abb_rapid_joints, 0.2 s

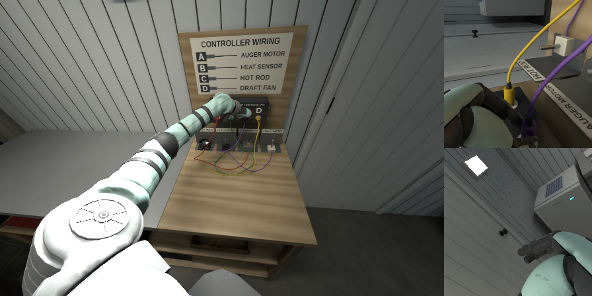R joints 2 90 44 137 -143 82 -52, 421 -337 465, 82 56 -11, 52 -82 -25, 81, tips 13 -10 103, 18 89 104, 3 90 105. L joints 59 51 -30 62 84 -53 -53, 711 362 176, 62 35 -70, -49 87 0, 3, tips 16 -28 104, 15 -50 105, 6 -38 53. Torso joints 281. Base. Head 36 37. Camera 105 48 559, 60 47 -65, 58 -81 -5
T_ROB_R: MoveAbsJ [1.7,90.0,44.1,136.7,-142.6,81.9,-52.1], vmax, fine, tool0;
T_ROB_R: g_MoveTo 80.6;
T_ROB_R: Set_thumb [12.6,-10.3,103.3];
T_ROB_R: Set_index [17.8,89.0,104.3];
T_ROB_R: Set_middle [3.4,89.6,105.3];
T_ROB_L: MoveAbsJ [58.7,51.3,-30.0,61.9,83.5,-53.5,-53.1], vmax, fine, tool0;
T_ROB_L: g_MoveTo 3.4;
T_ROB_L: Set_thumb [16.0,-27.6,103.8];
T_ROB_L: Set_index [15.1,-49.5,105.2];
T_ROB_L: Set_middle [5.7,-37.7,53.1];
Set_torso [281.3];
Set_base [0.0,0.0,0.0];
Set_head [35.6,36.7];

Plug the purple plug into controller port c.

T_ROB_R: MoveAbsJ [1.9,90.4,43.6,136.5,-142.6,81.6,-51.6], vmax, fine, tool0;
T_ROB_L: MoveAbsJ [59.2,50.8,-29.9,60.0,83.8,-53.1,-54.7], vmax, fine, tool0;
T_ROB_L: g_MoveTo 0.0;
T_ROB_L: Set_thumb [15.6,-49.8,94.2];
T_ROB_L: Set_index [17.2,-26.5,94.2];
T_ROB_L: Set_middle [5.7,-37.7,53.0];
Set_base [0.1,0.1,0.0];
Set_head [35.5,36.7];
